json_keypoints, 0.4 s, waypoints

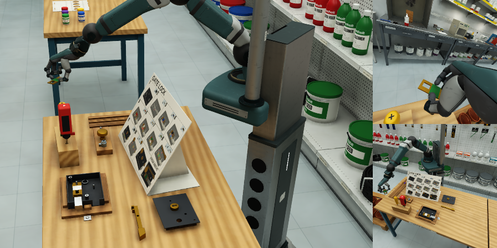R 631 444 246, -5 38 -92, 99 15 1, 13, tips 17 27 107, 17 65 108, 6 45 65. Base. Camera -788 1656 1080, 49 -73 -48, -82 -57 3
{"arm": {"points": [636.9, 398.5, 357.1, 614.3, 441.7, 246.2, 647.1, 446.7, 246.4], "thumb": [17.1, 26.8, 106.9], "index": [17.4, 65.3, 107.9], "middle": [6.3, 44.6, 64.8]}, "base": [0.0, 0.0, 0.000]}

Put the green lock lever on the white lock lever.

{"arm": {"points": [573.4, 478.3, 411.4, 551.0, 519.2, 300.4, 570.1, 525.2, 300.5], "thumb": [17.0, 28.9, 105.1], "index": [18.6, 61.0, 106.5], "middle": [6.3, 44.7, 64.8]}}
